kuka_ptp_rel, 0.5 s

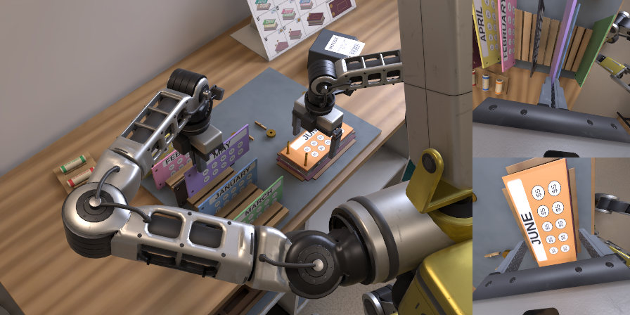R joints 87 15 -99 83 -91 80 -47, 465 -23 60, 0 1 -100, -90 -43 0, 103. L joints 122 63 -116 113 -76 88 -19, 395 287 195, 0 1 -100, -91 -42 0, 3. Torso joints 363. Base. Camera -220 398 956, 61 -19 -77, -35 -94 -5

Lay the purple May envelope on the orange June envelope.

R: PTP_REL {A1 8.84, A2 8.25, A3 2.72, A4 23.12, A5 -4.95, A6 -3.03, A7 5.73}
L: PTP_REL {A1 -0.04, A2 -1.55, A3 2.21, A4 -4.28, A5 6.52, A6 1.26, A7 0.20}
L: GRIP(0.0)
SET_torso({t1 0.9})
